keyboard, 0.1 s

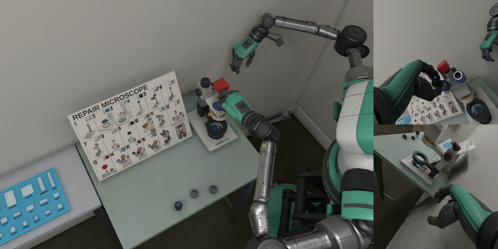R 261 1097 1006, 0 100 0, -83 0 -56, 46, tips 15 16 125, 24 77 126, 6 77 125, -10 40 66, -21 39 59. L 152 924 676, -32 82 48, 45 58 -68, 20, tips 15 -29 124, 23 -64 125, 6 -64 125, -10 -43 56, -22 -41 51. Base. Camera 1229, 2 84 54, 100 -2 0

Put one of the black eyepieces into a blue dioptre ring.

R> x1 L> x15
